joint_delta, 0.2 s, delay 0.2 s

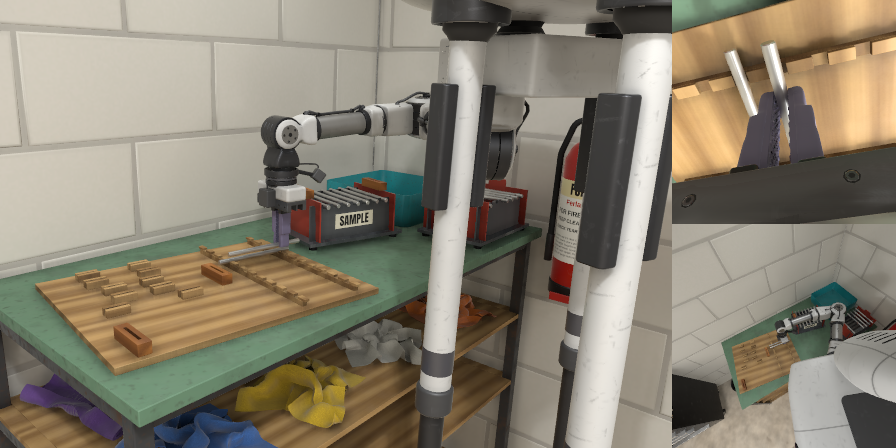R joints 28 94 -92 125 92 -86 -4, 565 226 60, 0 0 -100, -98 -20 0, 9. Torso joints 685. Base. Camera -523 687 413, 85 -46 -26, -47 -88 2

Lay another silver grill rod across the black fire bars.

R638535565563563476541491 T501 B500500500
